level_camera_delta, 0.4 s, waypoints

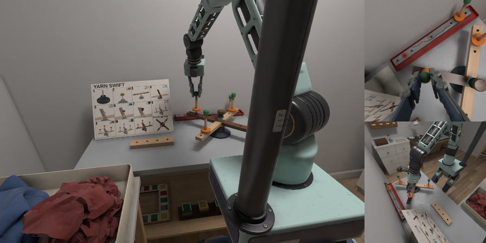R 67 284 936, 7 94 33, 98 0 -21, 22. Base. Camera 487, -1 44 90, 100 3 0

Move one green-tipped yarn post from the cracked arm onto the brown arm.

R500508502499499500479 B500500500
